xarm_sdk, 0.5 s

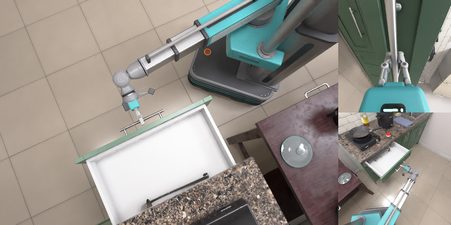R 371 681 35, -69 67 -27, -19 19 96, 11. Camera 219 786 1092, 6 -17 -98, -94 -33 0
arm.set_servo_cartesian([371.1, 681.0, 34.8, 105.8, -0.1, -134.5])
arm.set_gripper_position(132)

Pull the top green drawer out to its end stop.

arm.set_servo_cartesian([445.7, 606.9, 34.6, 105.8, 0.0, -134.9])
arm.set_gripper_position(14)
